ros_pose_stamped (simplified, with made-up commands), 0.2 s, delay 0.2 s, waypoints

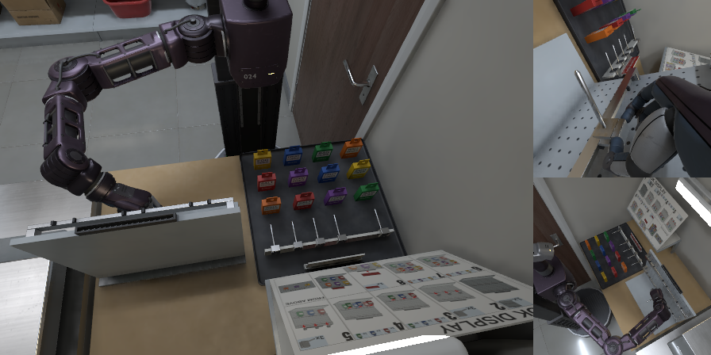R 501 -351 1087, 46 -1 -89, 4 100 1, 11, tips 14 23 91, 14 55 92, 5 38 53, -9 35 47, -18 35 43. Base. Camera 783 -149 1768, -44 13 -89, 21 98 4
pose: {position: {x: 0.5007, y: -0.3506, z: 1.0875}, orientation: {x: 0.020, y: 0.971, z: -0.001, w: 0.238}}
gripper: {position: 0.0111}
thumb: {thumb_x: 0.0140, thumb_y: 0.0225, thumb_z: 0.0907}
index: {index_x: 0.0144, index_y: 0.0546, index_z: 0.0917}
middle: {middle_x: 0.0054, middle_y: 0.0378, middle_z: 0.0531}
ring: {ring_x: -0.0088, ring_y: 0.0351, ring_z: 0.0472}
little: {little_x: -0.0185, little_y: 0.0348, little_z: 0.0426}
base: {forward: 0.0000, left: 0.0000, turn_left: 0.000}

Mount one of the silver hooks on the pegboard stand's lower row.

pose: {position: {x: 0.5045, y: -0.4096, z: 1.0858}, orientation: {x: 0.020, y: 0.966, z: -0.002, w: 0.259}}
gripper: {position: 0.0000}
thumb: {thumb_x: 0.0149, thumb_y: 0.0346, thumb_z: 0.0853}
index: {index_x: 0.0165, index_y: 0.0417, index_z: 0.0847}
ring: {ring_x: -0.0081, ring_y: 0.0344, ring_z: 0.0479}
little: {little_x: -0.0177, little_y: 0.0340, little_z: 0.0441}
base: {forward: -0.0001, left: -0.0003, turn_left: -0.001}
